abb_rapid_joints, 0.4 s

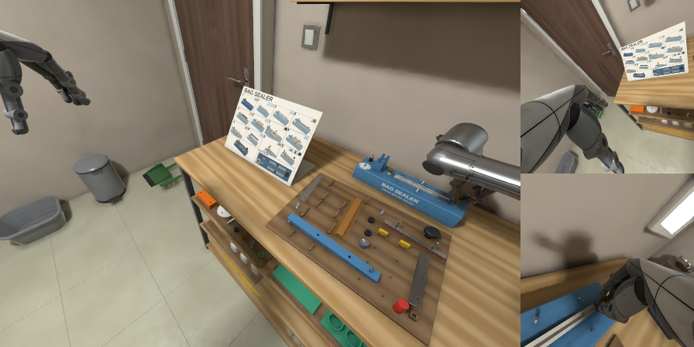R joints 54 74 -62 91 56 -104 130, 617 -598 88, 1 -2 -100, -20 -98 2, 8, tips 17 39 134, 26 63 135, 7 63 135, -11 46 61. L joints 54 112 -18 131 102 -77 48, 472 399 414, 0 0 -100, -100 0 0, 104, tips 9 10 133, 25 -112 135, 6 -113 135, -11 -113 131. Torso joints 658. Base. Camera 139 5 567, 76 5 -65, 6 -100 0
T_ROB_R: MoveAbsJ [54.0,73.7,-61.8,91.2,56.4,-103.6,129.8], vmax, fine, tool0;
T_ROB_R: g_MoveTo 7.8;
T_ROB_R: Set_thumb [16.6,38.9,134.0];
T_ROB_R: Set_index [25.9,63.2,135.1];
T_ROB_R: Set_middle [7.0,62.6,135.0];
T_ROB_R: Set_ring [-10.7,46.5,60.6];
T_ROB_L: MoveAbsJ [53.7,111.7,-18.2,130.7,102.3,-76.5,48.1], vmax, fine, tool0;
T_ROB_L: g_MoveTo 103.7;
T_ROB_L: Set_thumb [8.8,10.0,133.1];
T_ROB_L: Set_index [24.9,-112.4,134.9];
T_ROB_L: Set_middle [6.5,-112.6,135.3];
T_ROB_L: Set_ring [-11.3,-113.3,131.3];
Set_torso [658.5];
Set_base [0.0,0.0,0.0];

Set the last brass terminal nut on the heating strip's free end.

T_ROB_R: MoveAbsJ [53.8,73.9,-62.0,91.6,55.9,-102.7,128.6], vmax, fine, tool0;
T_ROB_R: g_MoveTo 9.4;
T_ROB_R: Set_thumb [16.6,37.8,134.0];
T_ROB_R: Set_index [26.0,64.3,135.2];
T_ROB_R: Set_middle [6.7,63.6,135.0];
T_ROB_R: Set_ring [-10.7,46.6,60.6];
T_ROB_L: MoveAbsJ [53.6,111.5,-18.1,130.6,102.2,-76.7,48.2], vmax, fine, tool0;
